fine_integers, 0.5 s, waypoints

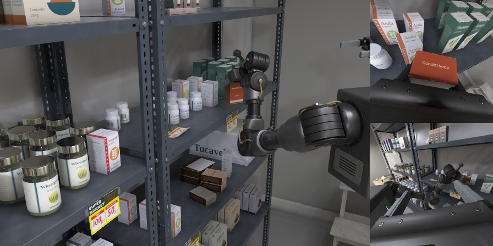R 372 -53 663, 8 99 -7, 98 -7 16, 110. L 687 279 490, 80 16 -58, 19 -98 0, 68. Camera -750 855 838, 92 -23 -32, -25 -97 -1
37170,-5303,66310,-12443,-13465,-13438,11000,68739,27893,49014,-27023,-2627,-13945,6809

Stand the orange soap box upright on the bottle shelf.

37154,-5332,66310,-12442,-13467,-13441,11000,68481,32662,48615,-26695,-3491,-13760,5763
